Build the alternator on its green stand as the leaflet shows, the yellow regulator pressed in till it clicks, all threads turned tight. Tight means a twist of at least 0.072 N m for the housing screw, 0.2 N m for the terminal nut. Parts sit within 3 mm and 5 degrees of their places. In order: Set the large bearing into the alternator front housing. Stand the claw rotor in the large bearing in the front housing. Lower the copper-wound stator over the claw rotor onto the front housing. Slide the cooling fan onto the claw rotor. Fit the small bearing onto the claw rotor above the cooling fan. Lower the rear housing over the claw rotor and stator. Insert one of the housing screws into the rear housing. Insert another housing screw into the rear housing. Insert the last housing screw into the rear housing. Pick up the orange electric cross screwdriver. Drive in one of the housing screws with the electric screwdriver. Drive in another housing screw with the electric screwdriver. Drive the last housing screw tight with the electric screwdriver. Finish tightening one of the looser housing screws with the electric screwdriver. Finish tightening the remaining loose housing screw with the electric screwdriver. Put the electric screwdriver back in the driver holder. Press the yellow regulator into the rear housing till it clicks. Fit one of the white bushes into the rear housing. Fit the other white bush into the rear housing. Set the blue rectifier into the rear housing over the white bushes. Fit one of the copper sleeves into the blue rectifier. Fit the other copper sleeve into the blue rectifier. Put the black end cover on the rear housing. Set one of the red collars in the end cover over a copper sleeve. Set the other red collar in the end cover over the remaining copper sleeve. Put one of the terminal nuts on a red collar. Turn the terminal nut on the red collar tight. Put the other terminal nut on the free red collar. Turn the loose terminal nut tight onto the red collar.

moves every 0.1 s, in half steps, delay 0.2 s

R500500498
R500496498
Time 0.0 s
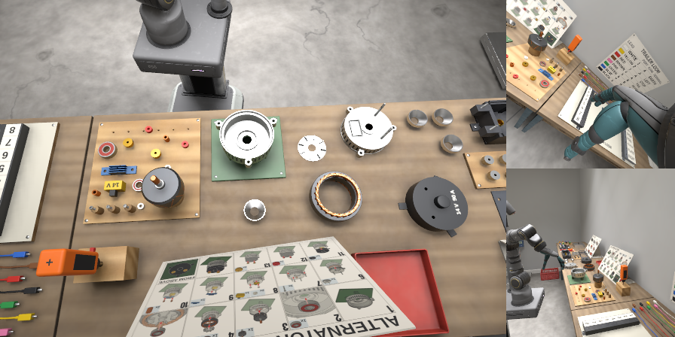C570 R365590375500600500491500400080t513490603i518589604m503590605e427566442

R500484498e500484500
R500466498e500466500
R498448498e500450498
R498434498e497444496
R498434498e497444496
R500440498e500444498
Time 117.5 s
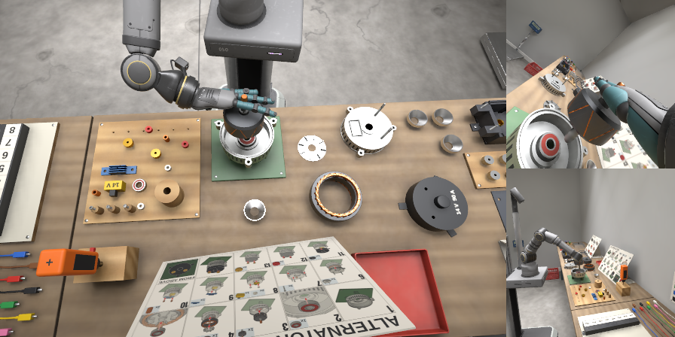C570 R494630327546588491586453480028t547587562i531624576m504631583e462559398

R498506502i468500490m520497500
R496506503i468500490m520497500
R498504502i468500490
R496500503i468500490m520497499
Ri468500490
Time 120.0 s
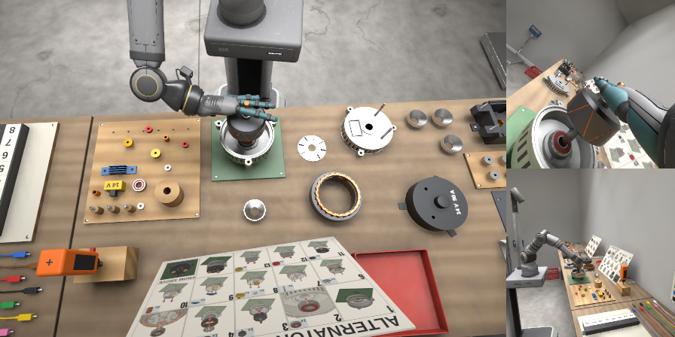C570 R495637328549587494585451480027t547587562i531624575m504629585e460562395

Ri468500491
Ri468500490m520497500
R496488503i468500490
Ri468500490
Ri468500489
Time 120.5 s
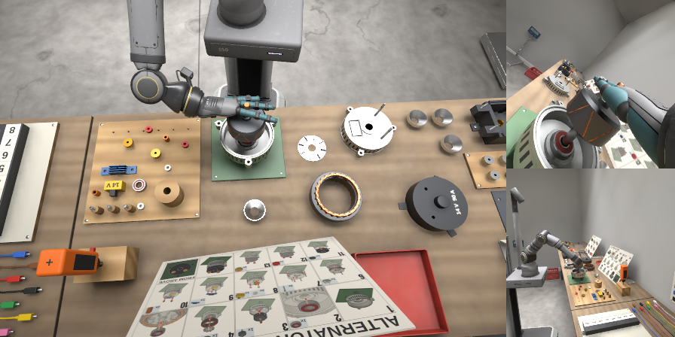C570 R495638328550587495584450479027t547587562i531624576m503630585e459563395

Ri468501489
Ri468501489m521497498
R498490502i468501489
R500492502i468501489m521498498
R500496502i468500490
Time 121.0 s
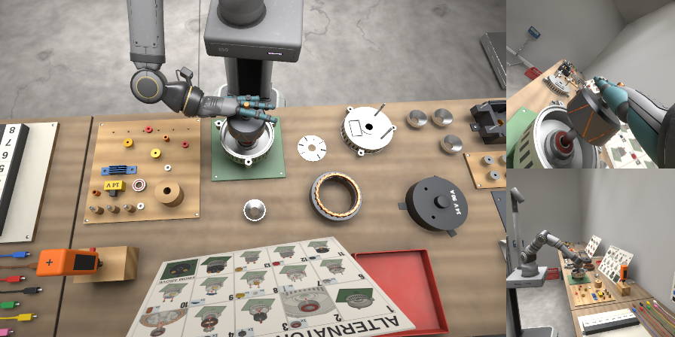C570 R495638328550587495584450479027t547587562i531624575m504628586e459563395

R500500502i468500490
R498502502i468500490
R498504502i468500490
R498504502i468500490
R498504502i468500490
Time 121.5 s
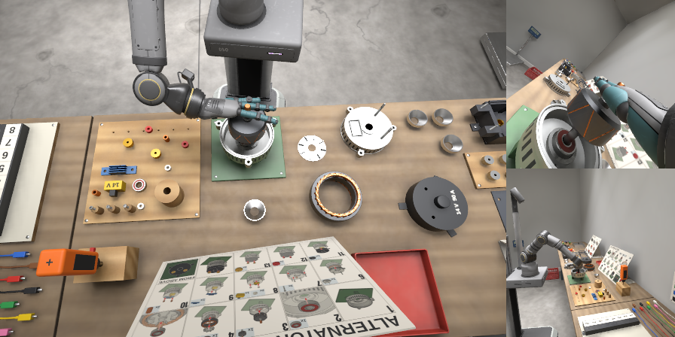C570 R496639328550587495584450479027t547587562i531625575m504629585e459564394

R496504503i468500490
R496504503i468500490
R496502503i468500490m521497499
R498502502i468500490
R498502500i468500490
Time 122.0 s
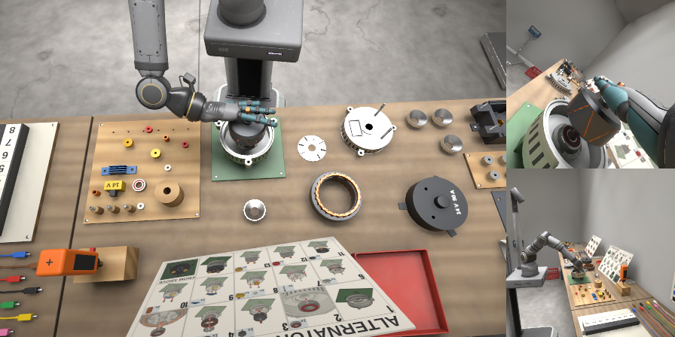C570 R496643328550587495584450479027t547587562i531624575m504629585e458565393

R498504500i468500490m521497499
R496504501i468500490
R496504503i468500490m521497499
R496504503i468500490m521498499
R498504502i468500490
